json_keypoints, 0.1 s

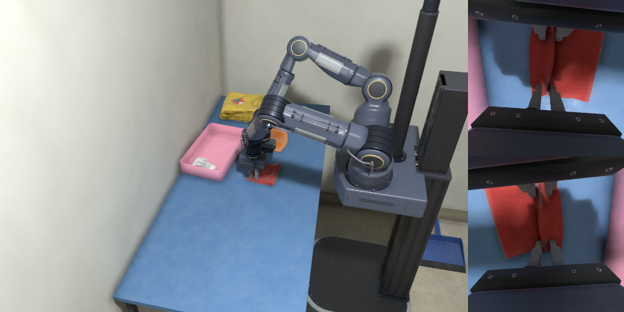R 494 -95 15, 1 8 -100, 99 -11 0, 16. L 504 8 15, -1 -8 -100, -99 11 0, 16. Base. Camera 178 1335 1159, 24 -76 -60, -96 -27 -3
{"right": {"points": [492.9, -104.3, 135.1, 476.1, -93.0, 15.4, 511.7, -96.9, 15.4]}, "left": {"points": [504.8, 17.4, 134.9, 486.5, 9.7, 15.2, 521.9, 5.9, 15.3]}, "base": [0.0, 0.0, 0.000]}

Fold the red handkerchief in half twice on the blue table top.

{"right": {"points": [491.8, -105.0, 132.3, 475.7, -93.7, 12.7, 509.7, -97.4, 12.7]}, "left": {"points": [504.5, 17.9, 131.6, 485.4, 10.1, 12.2, 519.1, 6.4, 11.8]}, "base": [0.0, -0.2, 0.000]}
